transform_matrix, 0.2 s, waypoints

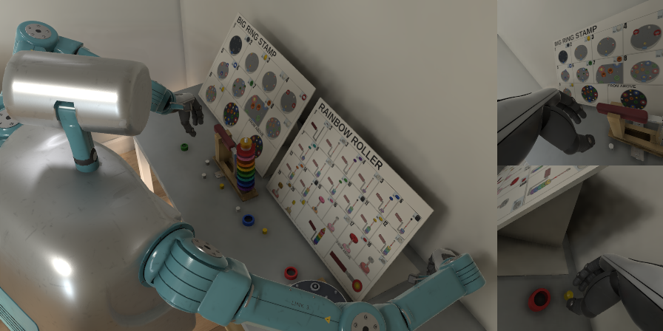R 576 -487 837, 0 0 -100, 91 42 0, 24, tips 15 27 124, 23 66 125, 6 66 125. L 521 232 931, 15 -27 -95, -87 -49 0, 32, tips 15 -23 124, 24 -71 125, 6 -70 125. Base. Camera -254 -628 1975, 53 45 -72, 66 -75 1
right matrix: -0.423 0.906 0.001 0.576 0.906 0.423 0.003 -0.487 0.003 0.002 -1.000 0.837; gripper: 0.024; thumb: 0.015 0.027 0.124; index: 0.023 0.066 0.125; middle: 0.006 0.066 0.125
left matrix: 0.469 -0.870 0.148 0.521 -0.827 -0.492 -0.271 0.232 0.309 0.004 -0.951 0.931; gripper: 0.032; thumb: 0.015 -0.023 0.124; index: 0.024 -0.071 0.125; middle: 0.006 -0.070 0.125
base: 0.000 0.000 0.000

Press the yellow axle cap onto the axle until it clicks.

right matrix: -0.423 0.906 0.001 0.576 0.906 0.423 0.005 -0.487 0.005 0.003 -1.000 0.826; thumb: 0.015 0.027 0.125
left matrix: 0.471 -0.870 0.149 0.521 -0.827 -0.494 -0.270 0.233 0.308 0.003 -0.951 0.931
